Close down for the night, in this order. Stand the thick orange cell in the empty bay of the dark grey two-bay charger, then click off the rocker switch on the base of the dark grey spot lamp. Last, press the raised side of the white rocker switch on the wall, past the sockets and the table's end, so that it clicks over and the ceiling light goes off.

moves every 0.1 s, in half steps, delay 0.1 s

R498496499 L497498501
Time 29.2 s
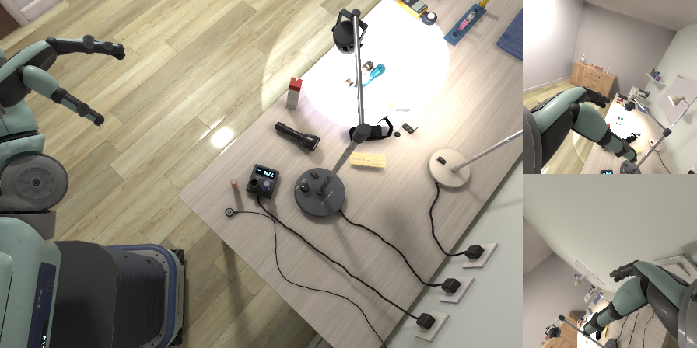C572 R499616178521493598598504479080t513490603i518589604m503590605e441688129 L450589308590542489488501401081t513510603i518411604m503411605e378598350

Lm500501500
R497498501 Li498500500m500516499
Li496500500m500537488
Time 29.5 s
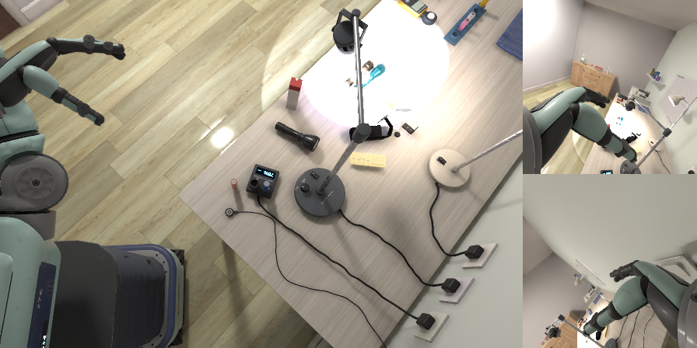C572 R499616178521493598598504479080t513490603i518589604m503590605e441688129 L450589308590542489488501401081t513510603i518411604m503412605e378598350

Li496500500m501546468
Li497500500m502535463
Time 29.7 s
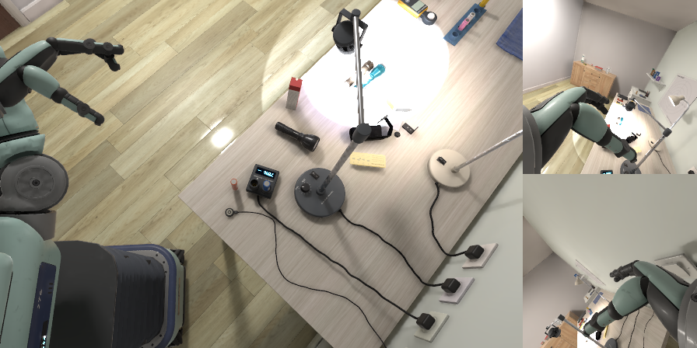C572 R499616178521493598598504479080t513490603i518589604m503590605e441688129 L450589308590542489488501401073t513510603i515411604m503439599e378598350

Lm501515474
hold
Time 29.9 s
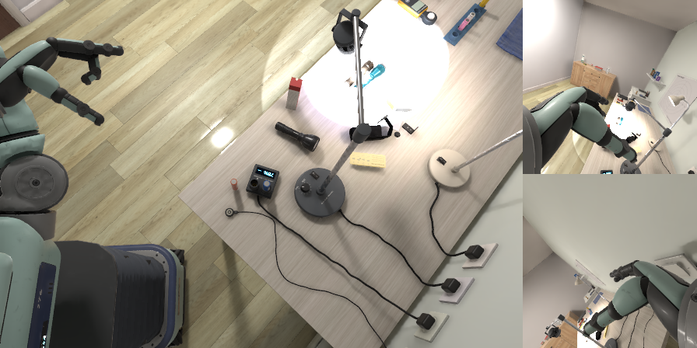C572 R499616178521493598598504479080t513490603i518589604m503590605e441688129 L450589308590542489488501401061t513510603i513411604m505462572e378598350

Lm500501494
hold
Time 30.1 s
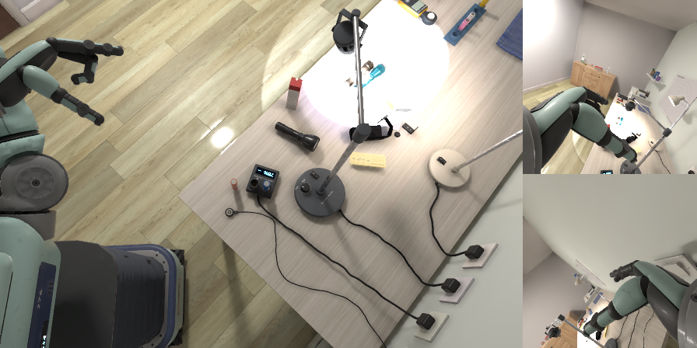C572 R499616178521493598598504479080t513490603i518589604m503590605e441688129 L450589308590542489488501401061t513511603i513411604m505463565e378598350

L500498500499502502500t500494501i500505501
L506502502499504504500t500489501i500511501
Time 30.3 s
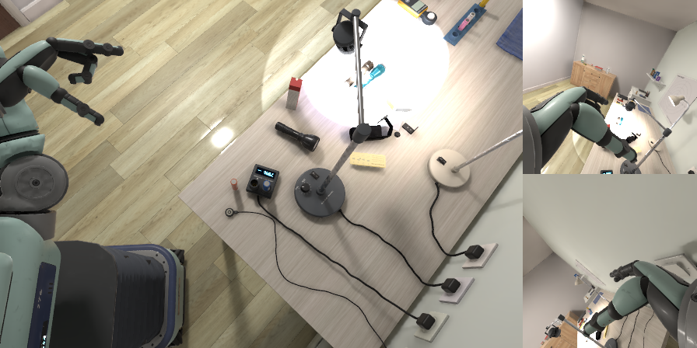C572 R499616178521493598598504479080t513490603i518589604m503590605e441688129 L450589308590542489488501401060t513510603i513412604m505464563e378598350

L518508504497508508500t500488501i500512501
L530516507496514511500t500488500i500513500
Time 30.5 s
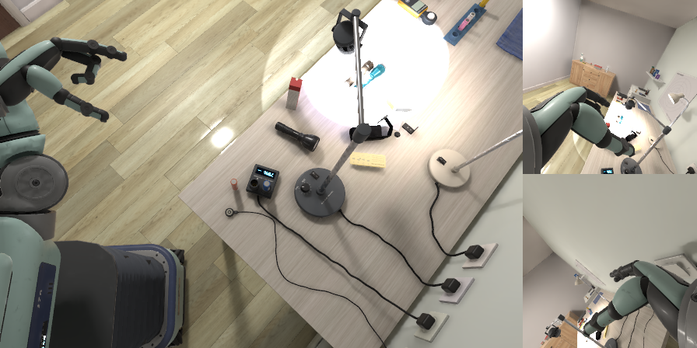C572 R499616178521493598598504479080t513490603i518589604m503590605e441688129 L451590308589544487486499401048t513503605i513420605m505464563e379598351

L541524511494520517500t500488500i500511500
L548532513491524520500t500495500i500505500m500500499
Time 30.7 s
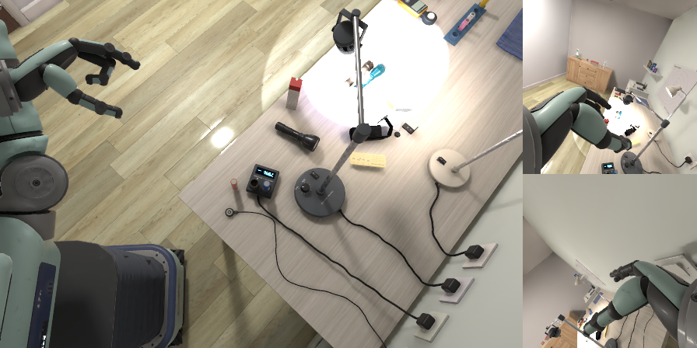C572 R499616178521493598598504479080t513490603i518589604m503590605e441688129 L455593308585549481480497402037t513496605i513427605m505464563e383600353

L550538514490526522500t501484499i501516499m500500498
L550540516491528524500t500497500i500502500m500499500
